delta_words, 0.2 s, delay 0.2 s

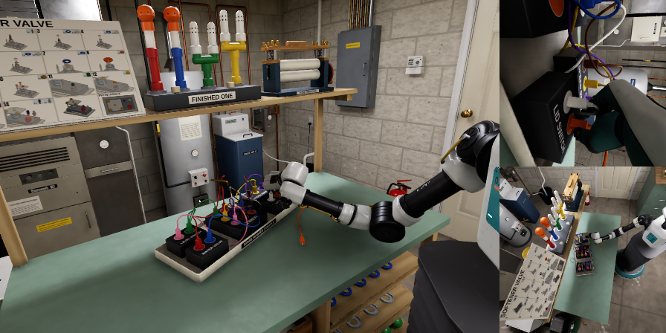R 83 473 1045, 26 67 70, -92 -5 39, 0, tips 12 37 124, 16 59 126, 6 45 63, -10 43 56, -22 42 51. Base. Camera 547, -2 32 95, 100 6 0

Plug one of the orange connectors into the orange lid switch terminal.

R up 2 tipnear 1 tipright 1t507534483i508464481m500500501r500500500l500500500 B500500500
